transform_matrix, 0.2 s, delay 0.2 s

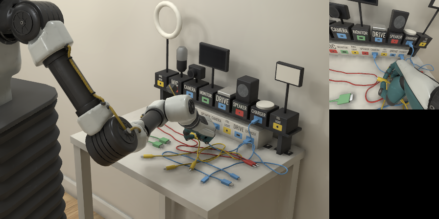R 439 -431 39, 29 34 -89, 75 -66 0, 1, tips 19 35 106, 19 56 107, 7 45 63, -10 43 56, -22 42 51. Base. Camera -959 -969 809, 83 38 -41, 42 -91 1
matrix: 0.592 0.750 0.295 0.439 0.669 -0.661 0.340 -0.431 0.450 -0.004 -0.893 0.039; gripper: 0.001; thumb: 0.019 0.035 0.106; index: 0.019 0.056 0.107; middle: 0.007 0.045 0.063; ring: -0.010 0.043 0.056; little: -0.022 0.042 0.051
base: 0.000 0.000 0.000

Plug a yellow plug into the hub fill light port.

matrix: 0.746 0.543 0.385 0.451 0.481 -0.840 0.252 -0.439 0.460 -0.003 -0.888 0.038; gripper: 0.000; thumb: 0.019 0.040 0.104; index: 0.020 0.051 0.105; ring: -0.010 0.044 0.056; little: -0.021 0.042 0.051
